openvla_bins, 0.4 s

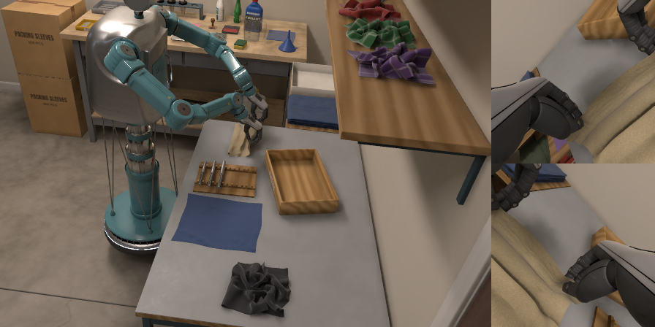R 25 -105 1986, -13 79 59, 99 14 2, 0, tips 15 41 123, 21 55 125, 4 52 124. L 56 -210 2120, -14 78 60, -97 -23 8, 0, tips 16 -42 122, 21 -55 124, 4 -55 124. Base. Camera 1960, 6 -80 -59

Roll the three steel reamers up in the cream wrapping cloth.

117 121 125 127 132 123 0 128 128 128 128 128 128 128 128 128 116 120 124 126 132 122 0 128 128 128 128 128 128 128 128 128 128 128 128
